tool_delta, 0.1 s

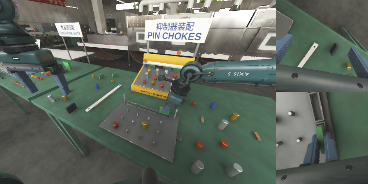R 133 321 322, -23 97 11, 43 0 90, 11. L -294 166 254, 0 100 0, -99 0 10, 110. Base. Head 6 34. Camera 1226, 0 57 82, 100 0 0

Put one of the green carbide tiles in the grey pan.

R498500505500500500489 L500500500 B500500500 E500500
